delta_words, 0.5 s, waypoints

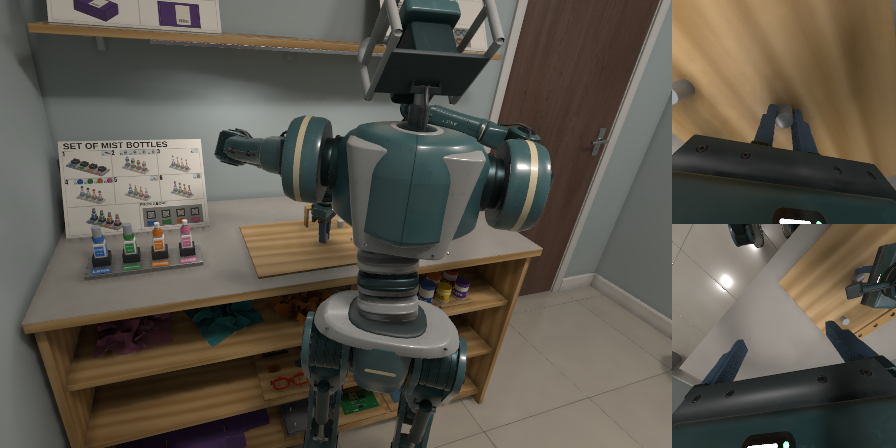R 229 407 1161, 0 100 0, -99 0 17, 110. L 10 637 1180, 1 100 0, -39 0 -92, 21. Base. Camera 663, 3 44 90, 100 -8 0

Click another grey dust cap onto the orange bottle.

L left 167 up 68 near 56 cw 16 close 21 B500500500
